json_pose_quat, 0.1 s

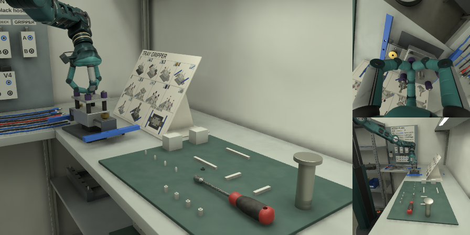R 464 326 149, 0 -1 -100, -2 100 -1, 5, tips 0 -10 136, 10 6 136, -9 5 136. Base. Camera 112 -756 361, 52 81 -26, 84 -54 0
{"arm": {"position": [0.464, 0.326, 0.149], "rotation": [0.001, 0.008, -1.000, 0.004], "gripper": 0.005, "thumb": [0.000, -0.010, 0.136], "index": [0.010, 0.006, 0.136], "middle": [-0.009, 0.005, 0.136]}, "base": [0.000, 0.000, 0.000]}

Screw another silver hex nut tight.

{"arm": {"position": [0.464, 0.327, 0.148], "rotation": [0.002, 0.017, -1.000, -0.002], "gripper": 0.003, "thumb": [0.000, -0.011, 0.136], "index": [0.009, 0.006, 0.136], "middle": [-0.008, 0.005, 0.136]}}
